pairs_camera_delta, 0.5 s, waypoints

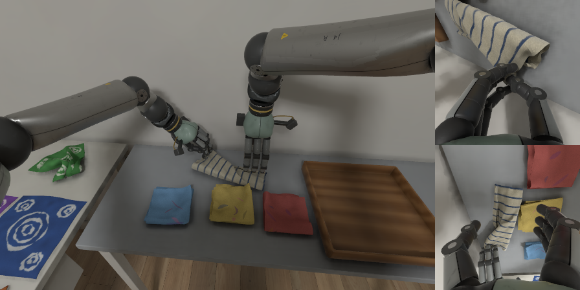R 107 24 629, 0 75 66, -9 66 -75, 99, tips 0 -59 145, 23 58 147, 0 58 147, -23 57 147. L -42 17 746, 60 52 61, -80 30 53, 0, tips 0 5 145, 23 8 143, 0 -10 150, -23 7 143. Base. Camera 550, 0 -76 -66

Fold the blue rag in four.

R: position x=+0 y=+0 z=+0 grip=+1 thumb thumb_x=+0 thumb_y=+0 thumb_z=+0 index index_x=+0 index_y=+0 index_z=+0 middle middle_x=+0 middle_y=+0 middle_z=+0 ring ring_x=+0 ring_y=+0 ring_z=+0 | L: position x=+2 y=-2 z=+12 rotation rx=+0.9 ry=-0.2 rz=+0.1 thumb thumb_x=+0 thumb_y=-15 thumb_z=-8 index index_x=+0 index_y=+0 index_z=+0 middle middle_x=+0 middle_y=+17 middle_z=-7 ring ring_x=+0 ring_y=+0 ring_z=+0 | base forward=+0 left=+0 turn_left=+0.0
